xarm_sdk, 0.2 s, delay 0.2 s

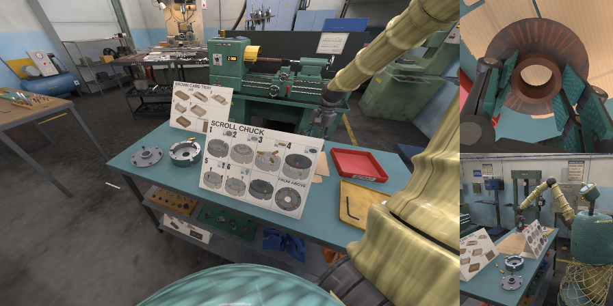R 565 -625 123, 1 1 -100, 98 17 1, 51. Base. Head -20 40. Camera 130 -32 554, 72 -27 -64, -35 -94 0
arm.set_servo_cartesian([564.7, -624.9, 123.3, 179.6, -0.4, 100.0])
arm.set_gripper_position(387)
base.move(0.0, 0.0, 0.0)
head.move(-20.4, 40.1)

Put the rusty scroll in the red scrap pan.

arm.set_servo_cartesian([511.0, -705.8, 123.7, 179.8, -0.4, 92.0])
arm.set_gripper_position(322)
base.move(0.0, 0.1, 0.0)
